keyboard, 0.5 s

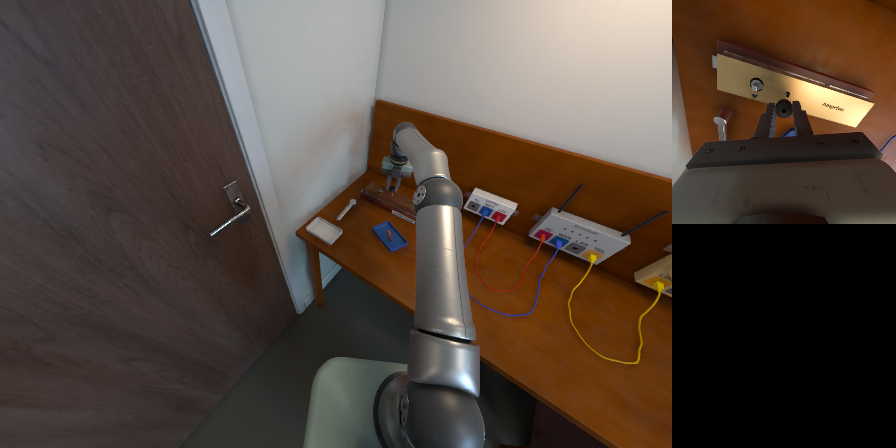R 229 594 730, -1 100 0, 96 1 -27, 24. Camera 1459, 0 75 66, 100 0 0

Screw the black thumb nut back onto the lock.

> d7 f12 w4 q3 x24
